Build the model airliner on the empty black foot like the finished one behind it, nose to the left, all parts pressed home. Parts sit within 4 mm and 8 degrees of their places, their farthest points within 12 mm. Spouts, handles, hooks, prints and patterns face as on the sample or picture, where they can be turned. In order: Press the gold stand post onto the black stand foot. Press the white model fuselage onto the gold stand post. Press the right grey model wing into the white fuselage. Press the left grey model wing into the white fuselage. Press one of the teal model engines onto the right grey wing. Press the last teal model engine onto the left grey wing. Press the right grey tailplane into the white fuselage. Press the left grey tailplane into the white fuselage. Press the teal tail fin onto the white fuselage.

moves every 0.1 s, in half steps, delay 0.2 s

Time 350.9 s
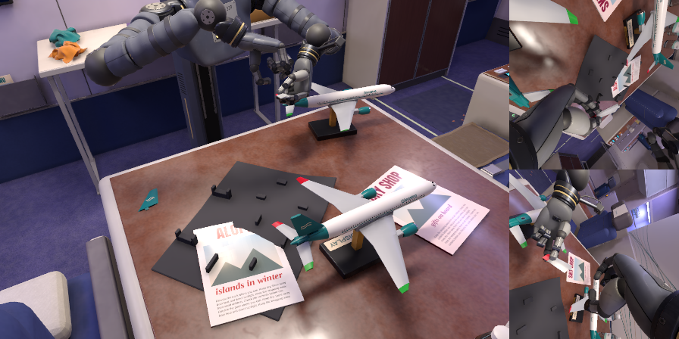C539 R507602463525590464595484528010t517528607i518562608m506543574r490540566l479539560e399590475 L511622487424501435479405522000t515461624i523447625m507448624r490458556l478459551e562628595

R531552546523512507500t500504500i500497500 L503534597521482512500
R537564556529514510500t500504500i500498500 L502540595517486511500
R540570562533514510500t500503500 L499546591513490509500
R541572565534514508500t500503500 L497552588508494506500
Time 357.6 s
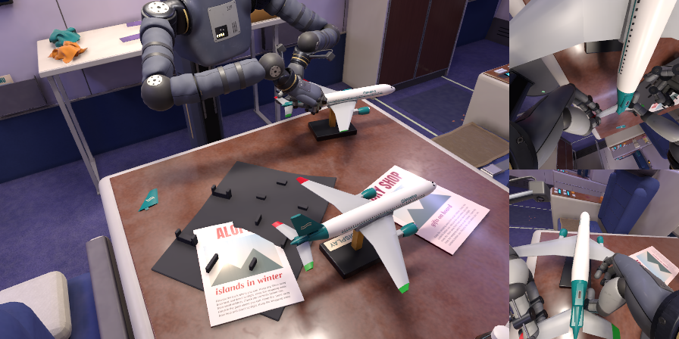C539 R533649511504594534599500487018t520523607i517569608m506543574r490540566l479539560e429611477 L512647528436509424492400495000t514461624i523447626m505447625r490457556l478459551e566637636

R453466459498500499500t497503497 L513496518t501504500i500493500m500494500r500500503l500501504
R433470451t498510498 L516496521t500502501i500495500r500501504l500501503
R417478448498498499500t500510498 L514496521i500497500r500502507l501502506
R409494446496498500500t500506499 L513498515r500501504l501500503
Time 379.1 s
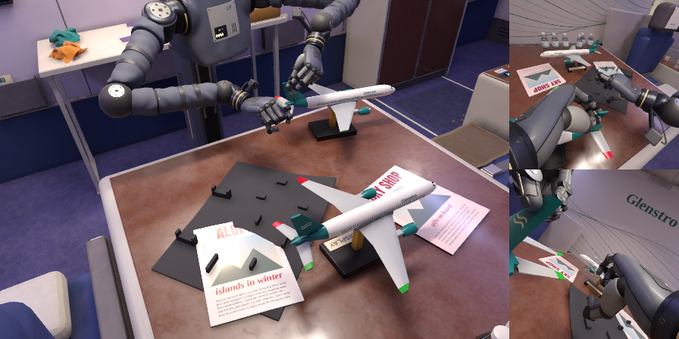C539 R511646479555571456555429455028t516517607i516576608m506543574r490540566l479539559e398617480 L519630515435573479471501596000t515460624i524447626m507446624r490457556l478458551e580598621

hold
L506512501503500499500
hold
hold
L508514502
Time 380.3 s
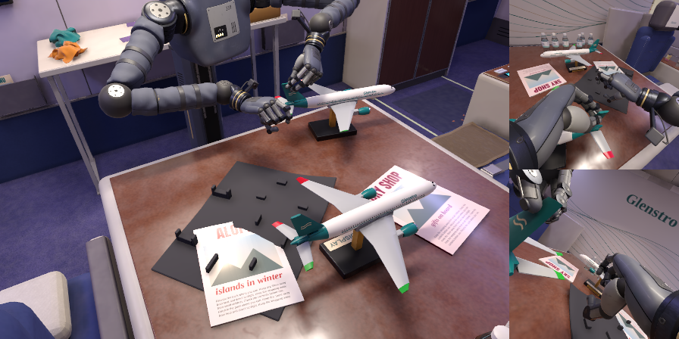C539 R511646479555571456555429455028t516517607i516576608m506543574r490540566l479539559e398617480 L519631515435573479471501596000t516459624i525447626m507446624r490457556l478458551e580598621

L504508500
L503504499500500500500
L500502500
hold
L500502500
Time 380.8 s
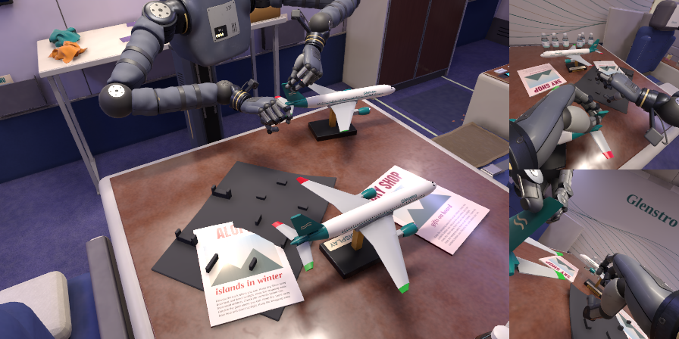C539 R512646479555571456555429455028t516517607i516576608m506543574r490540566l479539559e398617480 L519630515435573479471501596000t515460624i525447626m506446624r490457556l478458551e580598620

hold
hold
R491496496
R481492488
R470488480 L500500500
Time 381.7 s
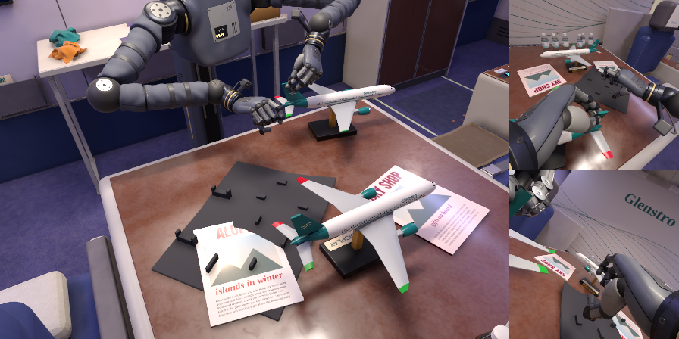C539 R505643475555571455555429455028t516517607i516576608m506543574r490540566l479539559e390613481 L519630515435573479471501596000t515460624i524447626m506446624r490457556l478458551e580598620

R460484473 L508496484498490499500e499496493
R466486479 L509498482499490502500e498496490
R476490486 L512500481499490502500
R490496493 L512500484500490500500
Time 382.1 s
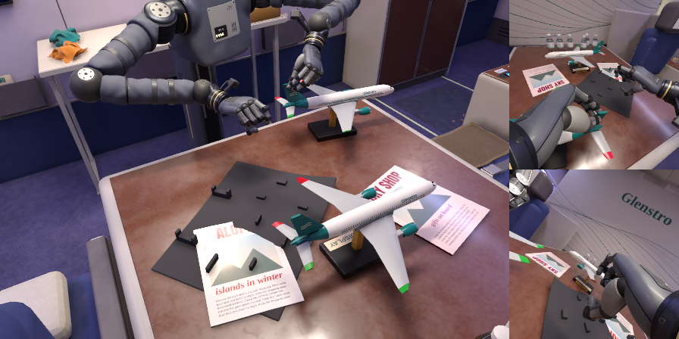C539 R496640469555571456555429455028t516517607i516576608m506543574r490540566l479539559e380606484 L519630513437573476465501594000t514460624i524447626m506446625r490457556l478458551e580598619

R499498497 L515500483501490498500
L515502483500488500500
L515504483500488500500
L516504486500490500500
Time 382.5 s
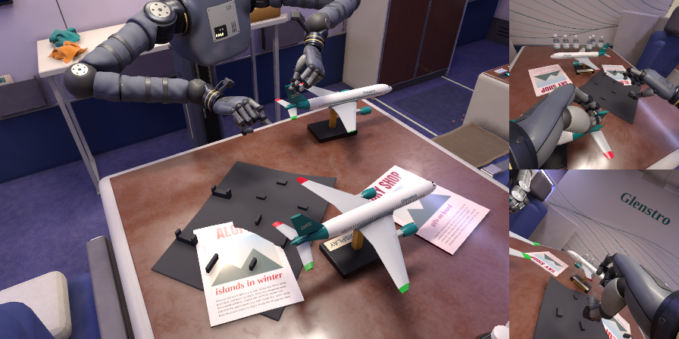C539 R493639468555571456555429455028t516517607i516576608m506543574r490540566l479539559e376603486 L521629509438573471459501591000t515460625i524447626m506446624r490457556l478458551e580598617

L517506488501492498500
L517508493501494498500
Lt503464481i494520490m498515491
L513508500
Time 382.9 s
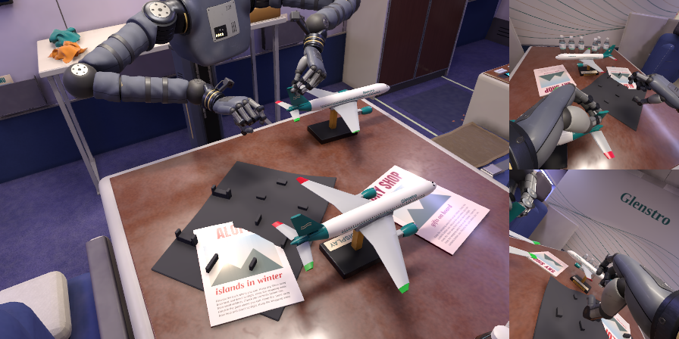C539 R493639468555571456555429455028t516517607i516576608m506543574r490540566l479539559e376603486 L522629506440573467454502589000t515460625i525447626m506446624r490457556l478458551e579599614

hold
Lm496514493
hold
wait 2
R504502500
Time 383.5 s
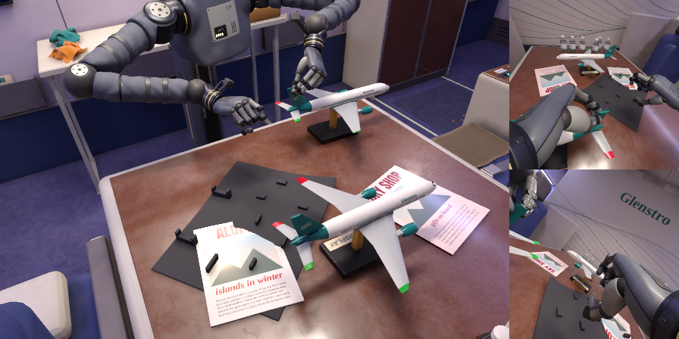C539 R493639468555571456555429455028t516517607i516576608m506543574r490540566l479539559e376603486 L522629505440573467453502588000t516460625i525447626m509446625r490457556l478458551e579600614

hold
R504500500
R504500500
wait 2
L509508500i494520491m496515491
L506508501
L504506500
L502506501501500498500
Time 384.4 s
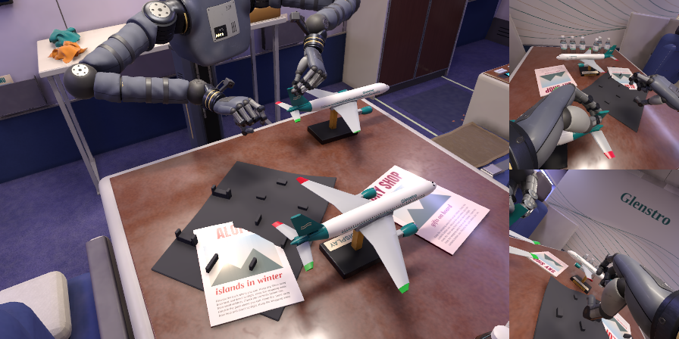C539 R494639468555571456555429455028t516517607i516576608m506543574r490540566l479539559e376603485 L522629505440573467453502588000t516460625i525447626m508446625r490457556l478458551e579600614

L502506501
L502504501501500498500
hold
hold
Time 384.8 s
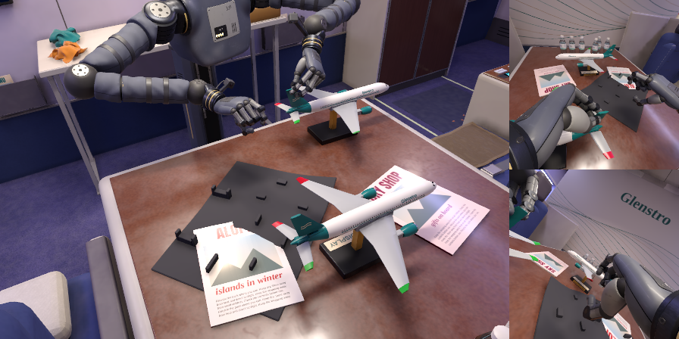C539 R494639468555571456555429455028t516517607i516576608m506543574r490540566l479539559e376603485 L521630505441573467453502588000t514460624i524447626m504446625r490457556l478458551e578600613

Lt502481493i497510496m501509496
L504502502t501500500i500501500m500501500
Lt500501500i500498500m500499500
Lt500502500i500497500m499497500
Lt499502499i500494500m499496499
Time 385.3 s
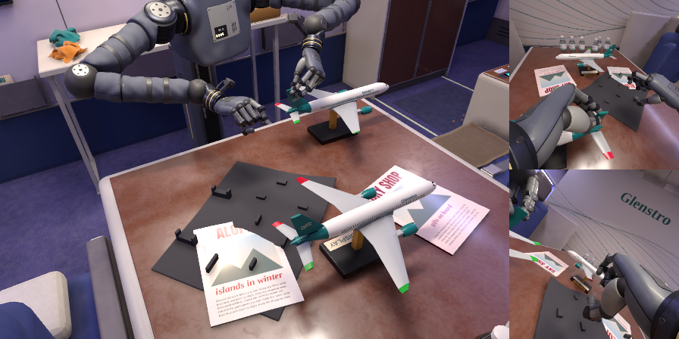C539 R494639468555571456555429455028t516517607i516576608m506543574r490540566l479539559e376603485 L521630505441574467453502588001t514462625i524446627m504445625r490457556l478458551e578600613

Lt500507499i500491499m500491500r500501502l500501501
Lt500514499i499487499m501485500r500504504l501503503
Lt501512500m502490500r500501505l500501504
Lt500507500i500494500m502495500r500501503l500501503
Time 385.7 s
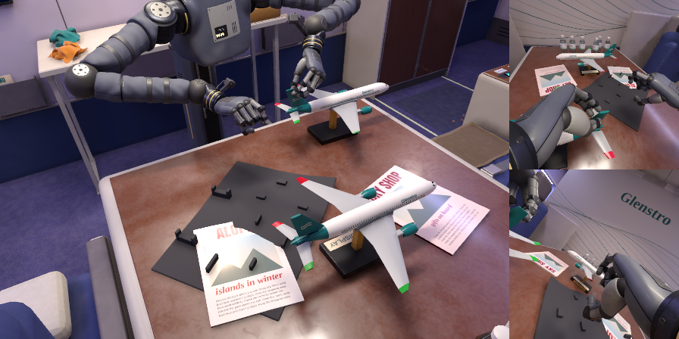C539 R494639468555571456555429455028t516517607i516576608m506543574r490540566l479539559e376603485 L521630505441574467453502588013t514466624i524439626m503438625r490457557l478459551e578600613

Lt500502500m502500500r500499505l500499504
Ll501501504
Ll501501504
L497498501r500500502
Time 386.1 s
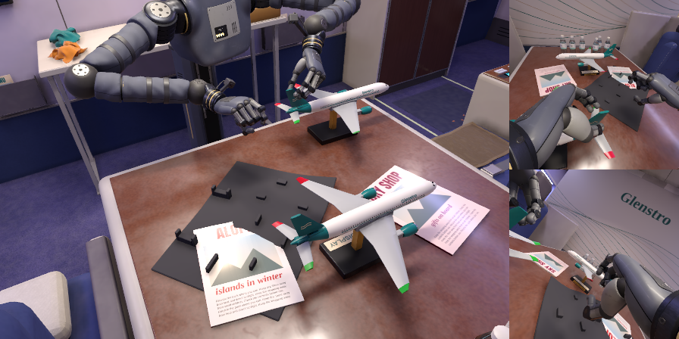C539 R494639468555571456555429455028t516517607i516576608m506543574r490540566l479539559e376603485 L521630505441574467453502588030t515476624i524431625m506431625r490459562l478460556e578600613

L497494501
L499488502r500501501
L501480503r500501501
L503468504
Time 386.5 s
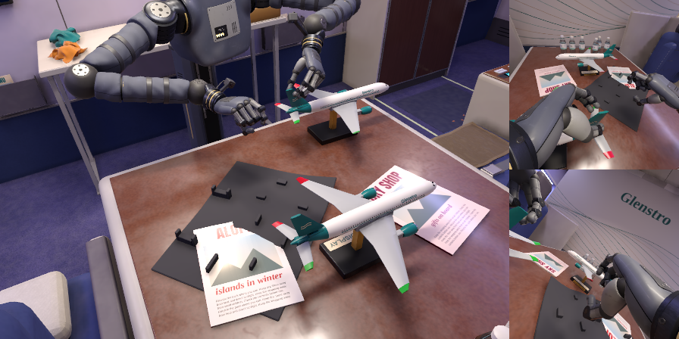C539 R494639468555571456555429455028t516517607i516576608m506543574r490540566l479539559e376603486 L521629505441574467453502588030t515476624i524431625m506431625r490459565l479461559e578600613

L504454504e504464502
L510440507e506458510
L517434511
L517440511
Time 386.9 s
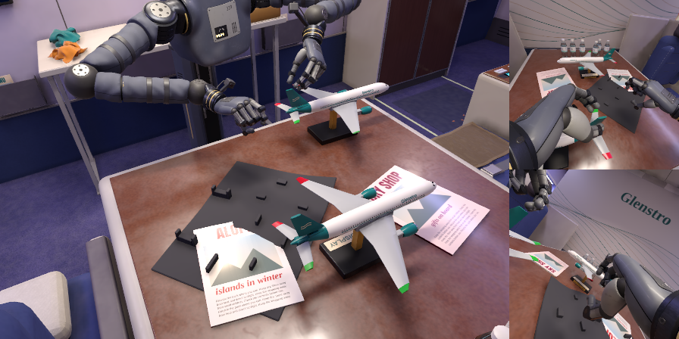C539 R494639468555571456555429455028t516517607i516576608m506543574r490540566l479539559e376604486 L522622506441574467453502588030t515476624i524431625m506431625r490460566l479461560e579595613

L514456507
L509472504
hold
L502498501
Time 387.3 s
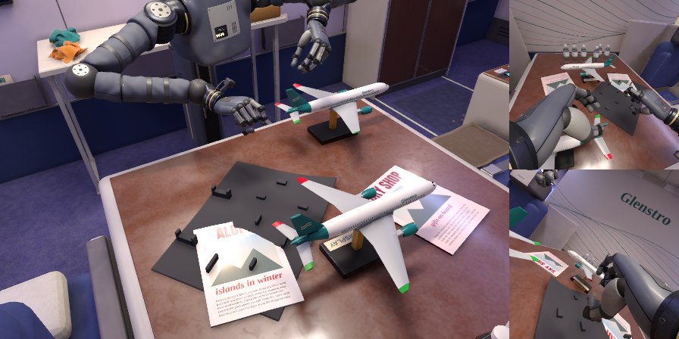C539 R494639468555571456555429455028t516517607i516576608m506543574r490540566l479539559e376603486 L525610508441574467453502588030t515476624i524431625m506431625r490460566l479461560e580589616

hold
hold
hold
hold
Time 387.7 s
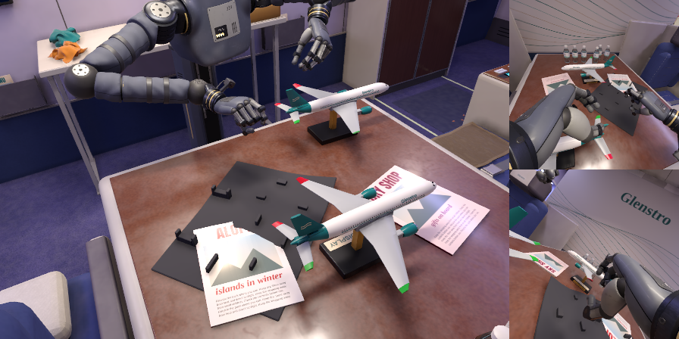C539 R494639468555571456555429455028t516517607i516576608m506543574r490540566l479539559e376603485 L525609508441574467453502588030t515476624i524431625m506431625r490460566l479461560e580588616

hold
hold
hold
hold
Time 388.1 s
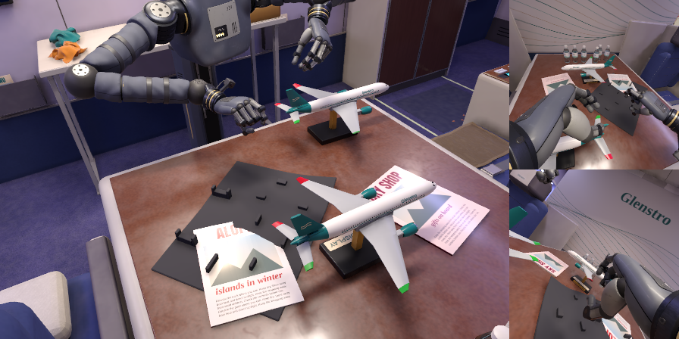C539 R494639468555571456555429455028t516517607i516576608m506543574r490540566l479539559e376603485 L525610508441574467453502588030t515476624i524431625m506431625r490460566l479461560e580588616

hold
hold
hold
hold
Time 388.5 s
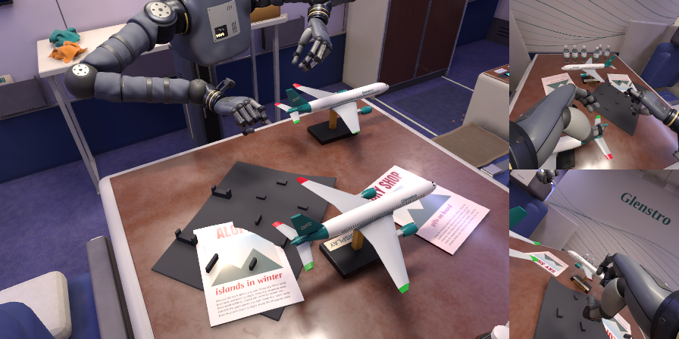C539 R494639468555571456555429455028t516517607i516576608m506543574r490540566l479539559e376603485 L525610508441574467453502588030t515476624i524431625m506431625r490460566l479461560e580588616

done
